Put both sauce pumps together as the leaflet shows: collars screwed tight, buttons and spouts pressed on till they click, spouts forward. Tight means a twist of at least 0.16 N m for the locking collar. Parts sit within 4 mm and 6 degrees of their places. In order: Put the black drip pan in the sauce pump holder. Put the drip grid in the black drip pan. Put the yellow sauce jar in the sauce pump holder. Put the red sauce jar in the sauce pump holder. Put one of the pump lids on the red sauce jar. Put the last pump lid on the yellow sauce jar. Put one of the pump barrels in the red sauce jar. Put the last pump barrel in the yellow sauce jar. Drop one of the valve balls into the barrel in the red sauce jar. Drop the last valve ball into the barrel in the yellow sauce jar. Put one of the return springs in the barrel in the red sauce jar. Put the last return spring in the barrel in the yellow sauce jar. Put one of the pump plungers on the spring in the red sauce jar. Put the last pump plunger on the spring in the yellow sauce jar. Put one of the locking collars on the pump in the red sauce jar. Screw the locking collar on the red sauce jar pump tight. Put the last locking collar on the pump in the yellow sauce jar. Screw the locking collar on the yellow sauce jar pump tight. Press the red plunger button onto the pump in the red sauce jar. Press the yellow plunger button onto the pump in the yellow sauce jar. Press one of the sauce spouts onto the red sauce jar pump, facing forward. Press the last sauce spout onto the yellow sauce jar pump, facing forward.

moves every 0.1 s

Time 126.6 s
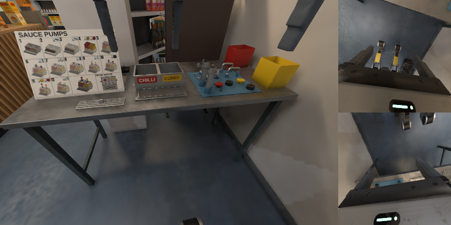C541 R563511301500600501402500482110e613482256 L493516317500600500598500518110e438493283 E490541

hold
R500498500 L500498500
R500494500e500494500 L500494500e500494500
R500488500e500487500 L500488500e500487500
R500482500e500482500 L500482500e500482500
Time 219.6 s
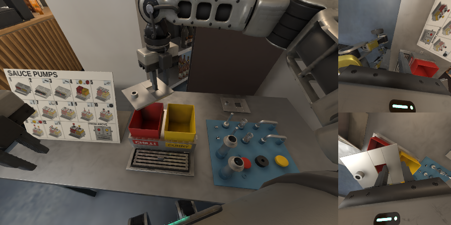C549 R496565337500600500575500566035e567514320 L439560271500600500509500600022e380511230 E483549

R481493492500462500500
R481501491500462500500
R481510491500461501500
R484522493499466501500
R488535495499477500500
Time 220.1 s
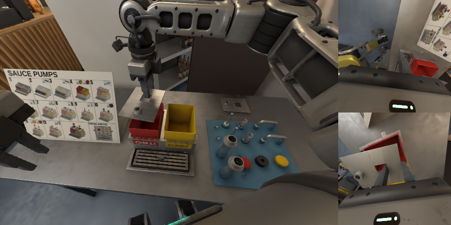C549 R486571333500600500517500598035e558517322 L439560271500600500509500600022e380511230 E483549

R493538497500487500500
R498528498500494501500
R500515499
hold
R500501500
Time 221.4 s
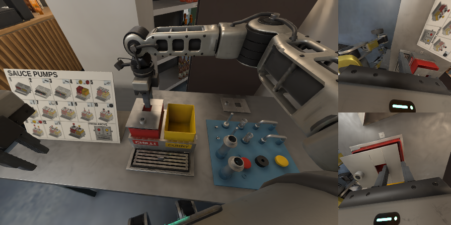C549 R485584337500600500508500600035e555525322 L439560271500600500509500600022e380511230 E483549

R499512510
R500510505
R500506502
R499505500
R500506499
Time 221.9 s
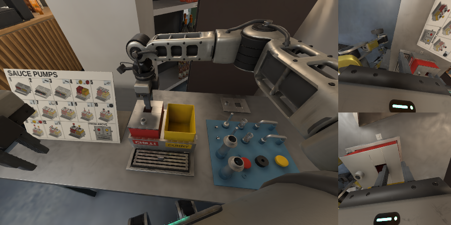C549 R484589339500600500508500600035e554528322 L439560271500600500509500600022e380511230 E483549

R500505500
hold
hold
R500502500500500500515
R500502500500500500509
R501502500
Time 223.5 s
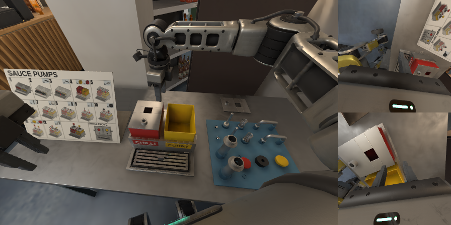C549 R499583344500600500530500595044e568524321 L439560271500600500509500600022e380511230 E483549

R556510520500526500500e542503491
R557510520500526499500e541504488
R557510521500525500500e537505487
R556510521500525500500e533503486
R556510521500525499500
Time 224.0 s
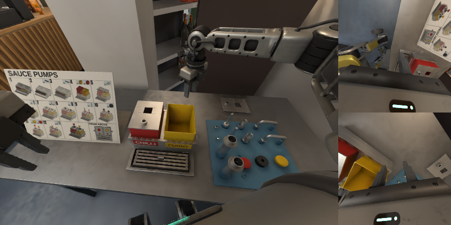C549 R530588356500600500572500569044e590526315 L439561271500600500509500600022e380511230 E483549

R557510521500525499500
R557510520500526500500
R556510520500526500500
R556510521500525500500
R556510521500525500500
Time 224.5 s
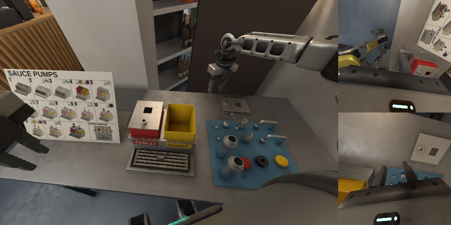C549 R562594368499600500596501527044e601529308 L439560271500600500509500600022e380511230 E483549

R554510520500524499500
R549510518501522499500
R537513513501516499500
R523515508500510499500
R510517505500505500500
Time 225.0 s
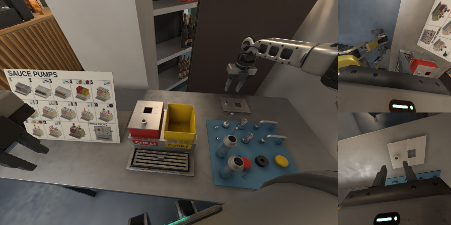C549 R585601376500600499600500492044e602532307 L439560271500600500509500600022e380511230 E483549

R502516502
R500509500
hold
R500500500
hold
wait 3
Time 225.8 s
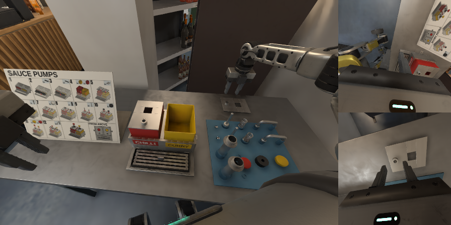C549 R586605376500600500600500490044e601534308 L439560271500600500509500600022e380511230 E483549

R499510497
R499521494
R500531494
R500536495
R499530497e494509503
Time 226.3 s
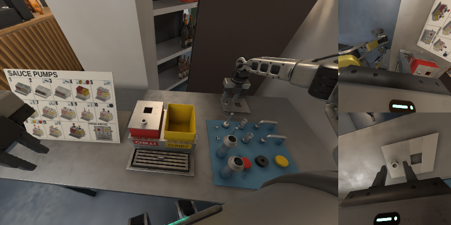C549 R585617374500600500600500490044e601539307 L439560271500600500509500600022e380511230 E483549

R500518499
R500507500
hold
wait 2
R500500500500500500460
R500500500500500500460
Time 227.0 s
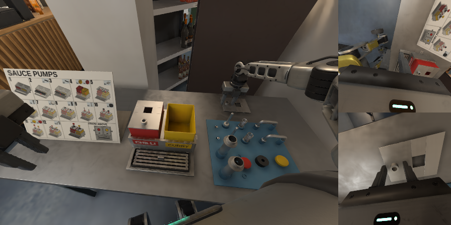C549 R585622374500600500600500490044e599540308 L439560271500600500509500600022e380511230 E483549

R500500500500500500460
R500500500500500500479
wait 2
R500495500
R500486500
R498472499500499500500
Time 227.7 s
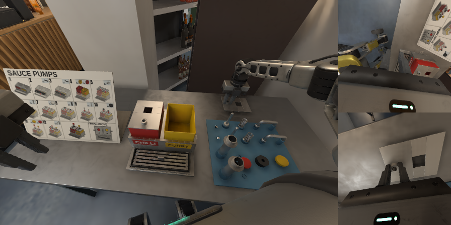C549 R585621373500600500600500490021e600539307 L439560271500600500509500600022e380511230 E483549

R493457496500496499500
R486450490500492499500
R478451482500486500500
R469459475499479500500
R461469469499474500500
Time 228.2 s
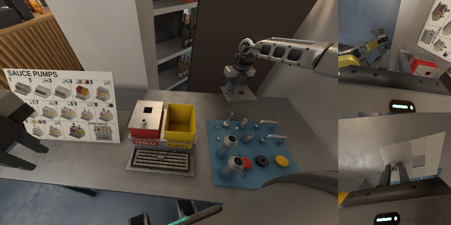C549 R576595366500600501599500512021e608529302 L439560271500600500509500600022e380511230 E483549

R457477465499472500500
R455482464499471500500
R454485464499470500500e496492503
R453485464499470501500
R453485463499470501500
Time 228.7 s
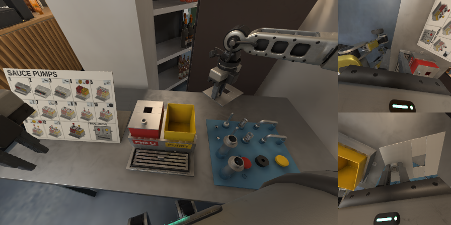C549 R551585346500600500578500562021e608525302 L439560271500600500509500600022e380511230 E483549

R453485463500470500500
R454485463500470500500
R454485464499470500500
R456485466499471500500e471489519
R460486468500474500500
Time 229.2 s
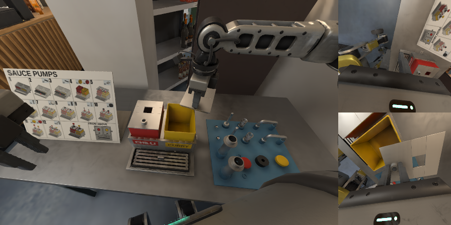C549 R528578328500600500537500593021e597521311 L439560271500600500509500600022e380511230 E483549

R468493474500479500500
R479502483500486500500
R489510491500493501500
R496514497
R499512500
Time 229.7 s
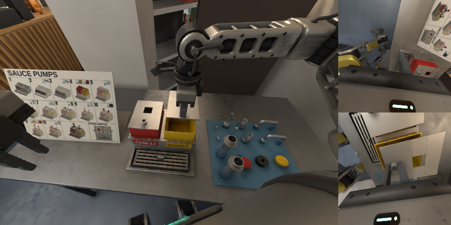C549 R516579318500600500509500600021e588522315 L439560271500600500509500600022e380511230 E483549

R500505500500500500500
R500500500
hold
hold
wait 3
R498503491
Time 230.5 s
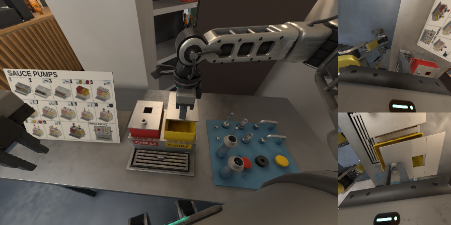C549 R516580318500600500509500600021e588523315 L439560271500600500509500600022e380511230 E483549

R495508483
R495512484
R497513490
R499510495
R500506499
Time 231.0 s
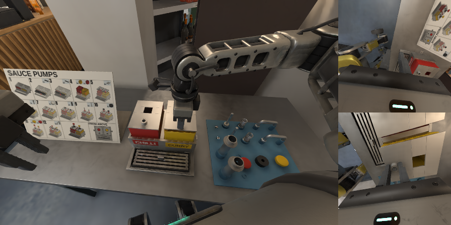C549 R514586312500600500509500600021e586525316 L439560271500600500509500600022e380511230 E483549

R500506500
R500508500
R500505500
hold
R500501500
hold
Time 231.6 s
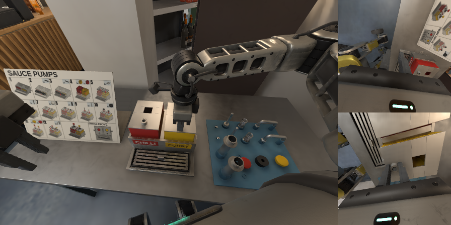C549 R514589312500600500509500600021e586527317 L439560271500600500509500600022e380511230 E483549

R500501500500499500525
hold
hold
hold
R500499500
R500491500
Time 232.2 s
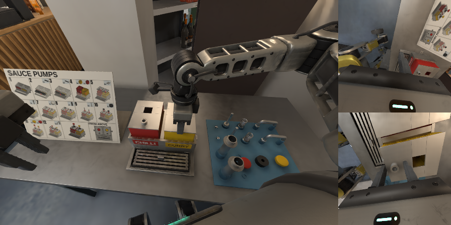C549 R514589311500600500508500600046e586527317 L439560271500600500509500600022e380511230 E483549

R501482501500501500500
R506478503500502500500
R513480507500503500500e513489493
R527488516500507500500e526494486
R542495523500511500500e540499477
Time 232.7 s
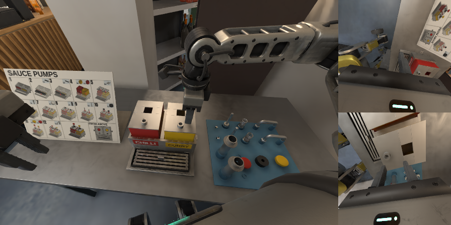C549 R521579315500600500514500599046e593522313 L439560271500600500509500600022e380511230 E483549

R550497527500512500500
R550497528500512500500
R539498522500510499500
R525499513500506499500
R512500506
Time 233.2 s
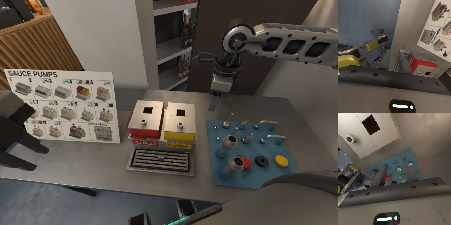C549 R544578328500600500533500594046e610524300 L439561271500600500509500600022e380511230 E483549

R503500502500501500500
hold
hold
hold
R500500500
B500500497
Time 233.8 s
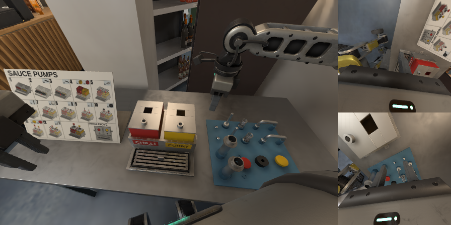C549 R544578328500600500534500594046e610524300 L439561271500600500509500600022e380511230 E483549

B500500488
B500500474
R501500500 B500500461
L501500501 B500500450
B500500441
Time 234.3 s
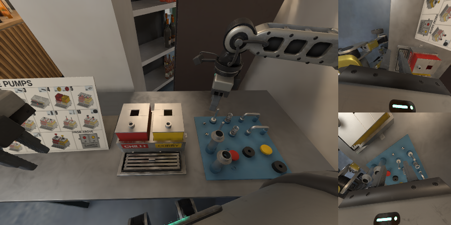C549 R544578328500600500534500594046e609524302 L440561271500600500509500600022e380511227 E483549

R501500500 B500500433
B500500429
B500500427
B500500428
B500500431
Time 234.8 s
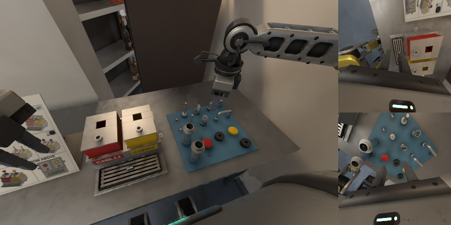C549 R544578328500600500534500594046e609524302 L440561271500600500509500600022e380511227 E483549

B500500437
B500500446
B500500456
R499500500 B500500468
B500500481
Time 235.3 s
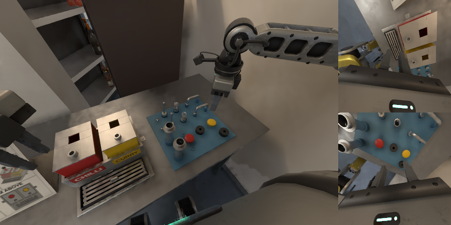C549 R544578328500600500534500594046e610524300 L440561271500600500509500600022e380511229 E483549

R499500500 B499500495
R499500500 L499500499 B496500510
B492500525
B487499540
R499500500 B483499552
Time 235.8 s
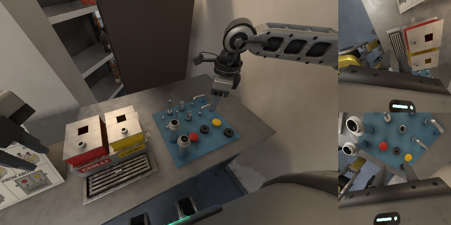C549 R544578328500600500534500594046e611524300 L439561271500600500509500600022e380511230 E483549

R499500500 L500500499 B480499561
L499500499500499500500 B478499567
B477499570
B477498568
B479498563
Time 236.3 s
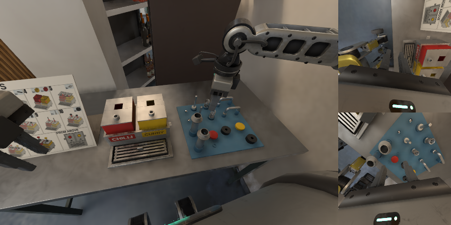C549 R544578328500600500534500594046e612524299 L439561271500600500508500600022e380511234 E483549

R500500500 B482499554
B486500543
B491500529
R501500500 L501500501 B496500514
R502500501
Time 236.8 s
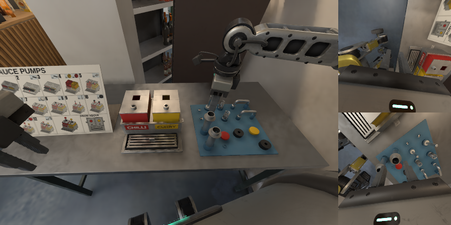C549 R544578328500600500534500594046e610524300 L439561271500600500508500600022e380511230 E483549

L501500501500501500500
R500500500
hold
hold
R502497499
R503496498500501500500
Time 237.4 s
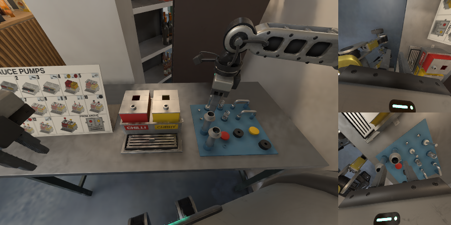C549 R544578328500600500534500594046e611524300 L440561271500600500509500600022e380511230 E483549

R503501498
R503508499
R502512500
R500511500
R500506500
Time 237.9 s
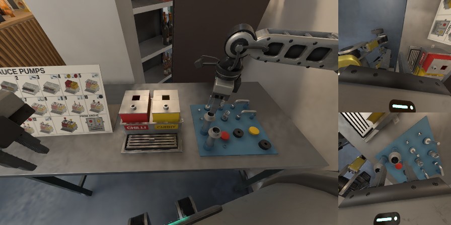C549 R545581328500600500534500594046e612525299 L440561271500600500509500600022e380511230 E483549

hold
hold
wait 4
R500508500
R500517500
R500525501
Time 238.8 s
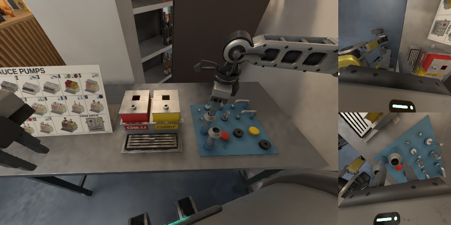C549 R545585328500600500534500594046e612527299 L440560271500600500509500600022e380511230 E483549

R500528501
R500523500
R500514500
R500506500
R500502500
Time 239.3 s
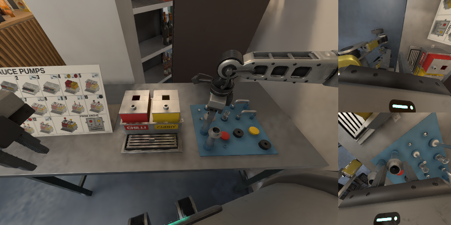C549 R545595328500600500534500594046e611530300 L440560271500600500509500600022e380511230 E483549

hold
hold
R500500500500501500460
R500500500500501500460
R500501499500500500465
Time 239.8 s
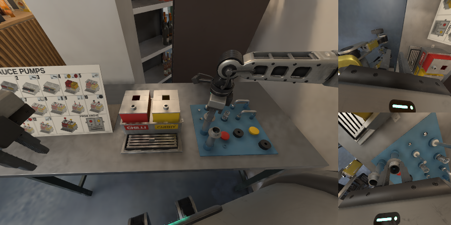C549 R545595328500600500535500594027e611530300 L440561271500600500509500600022e380511230 E483549

hold
R501500500
R501492500
R500481500
R499468501
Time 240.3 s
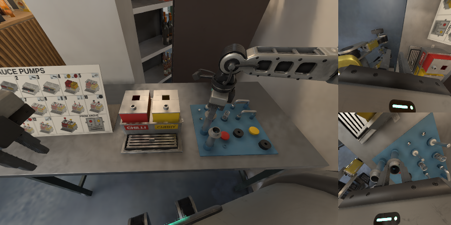C549 R545590328500600500535500594027e611529299 L440560271500600500509500600022e380511230 E483549

R498456501
R493448502e494481505
R486445504e487477511
R475448507
R465454509
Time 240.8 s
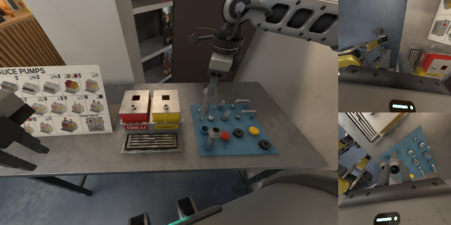C549 R537562330500600500535500594027e606519304 L440560271500600500509500600022e380511230 E483549

R456464512
R449474514
R445484515
R443491516
R442495516
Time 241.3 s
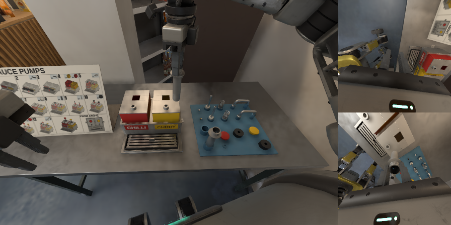C549 R508551338500600499535501594027e579511317 L440560271500600500509500600022e380511230 E483549

R442495516
R442495516
R442496517
R445497516
R451498514
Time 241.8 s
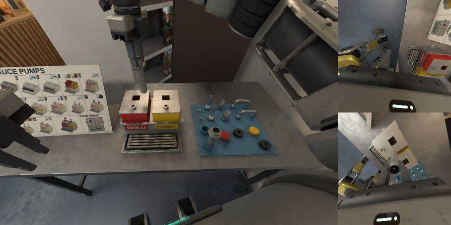C549 R476548346500600499535501594027e544508318 L440560271500600500509500600022e380511230 E483549

R465503511
R480510507
R492515504
R498515502
R500509501
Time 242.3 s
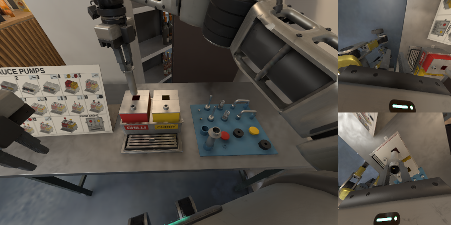C549 R468554348500600500535500594027e532511316 L440560271500600500509500600022e380511230 E483549

hold
hold
hold
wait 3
R500505501
R500510502
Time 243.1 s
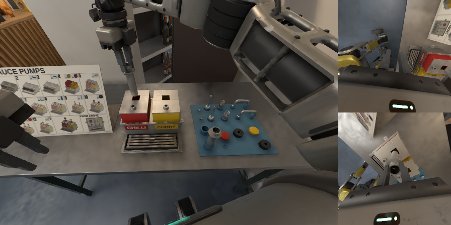C549 R468555348500600500535500594027e532512316 L440560271500600500509500600022e380511230 E483549

R500512502
R500511502
R500508501
R500505500
R500504499
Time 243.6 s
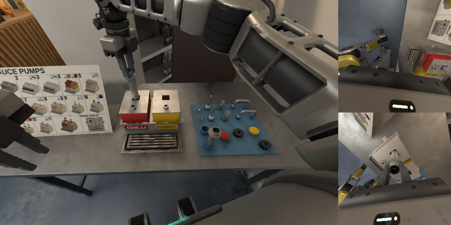C549 R468560349500600500535500594027e532514317 L440560271500600500509500600022e380511230 E483549

R500505499
R500503500
hold
hold
hold
R499513500
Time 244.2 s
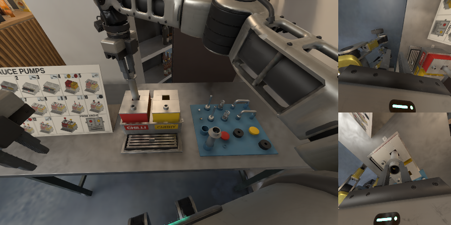C549 R468562349500600500535500594027e533515317 L440560271500600500509500600022e380511230 E483549

R499527500
R500531501
R500527500
R501523499
R502519498
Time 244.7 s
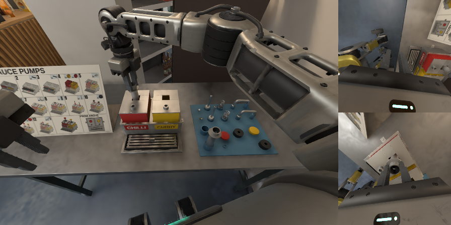C549 R468576349500600500535500594027e534522318 L440560271500600500509500600022e380511230 E483549

R502516498
R501515499
R500512501
R499510501
R499509500
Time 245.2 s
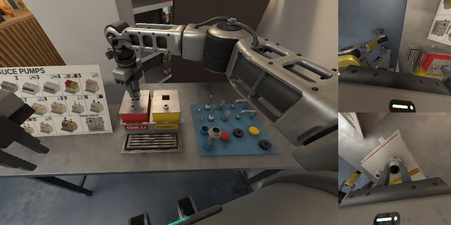C549 R468585349500600500535500594027e534526319 L440560271500600500509500600022e380511230 E483549

R499507500
R500506500
R500506500
hold
hold
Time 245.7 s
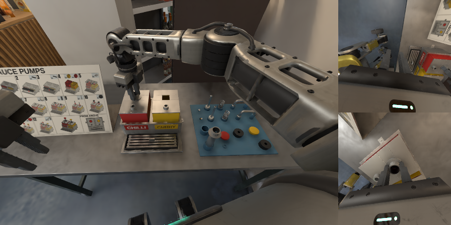C549 R468588349500600500535500594027e534528319 L440560271500600500509500600022e380511230 E483549

R500502500500500500519
hold
hold
hold
R500498500
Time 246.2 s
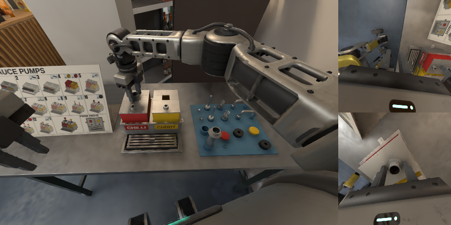C549 R468588349500600500535500594046e534528318 L440560271500600500509500600022e380511230 E483549

R500490500
R501481499
R504476498
R510477495
R524485487e531486507
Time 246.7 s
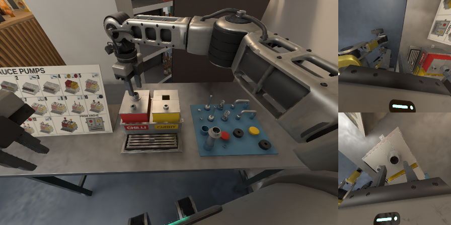C549 R470579348500600500535500594046e537523319 L440561271500600500509500600022e380511230 E483549

R539494480
R549498475
R555498472499500499500
R557498471
R557498470
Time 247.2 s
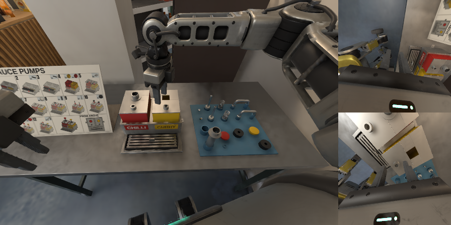C549 R500576333500600501535499594046e568520321 L440561271501600500509500600022e380511230 E483549

R557499470
R557499470
R557498470
R556498470
R554498471
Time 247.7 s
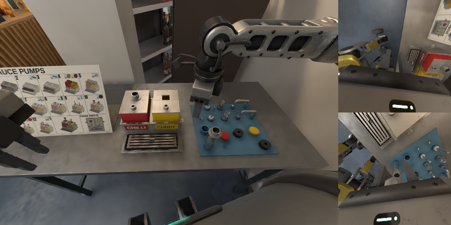C549 R531575316500600501535500594046e600521309 L440561271501600500509500600022e380511230 E483549

R550499474
R538505481
R524511488
R512515494
R504515498
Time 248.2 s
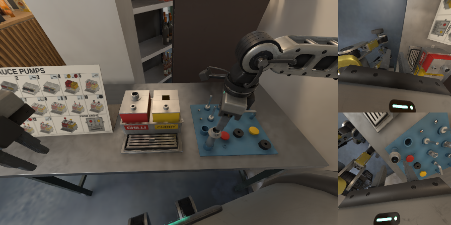C549 R546580309500600500535500594046e616525293 L440561271500600500509500600022e380511230 E483549

R500510500
R500503500
hold
hold
R500500500
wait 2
R500508500
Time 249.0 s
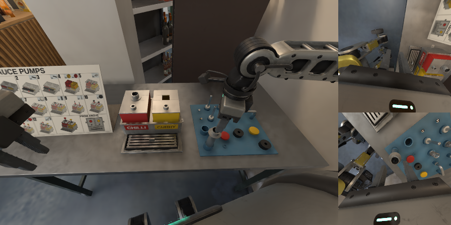C549 R546582309500600500535500594046e616526293 L440561271500600500509500600022e380511230 E483549

R500517501
R500525501e499504501
R500528501e499503502
R500522500e499504502
R500514499
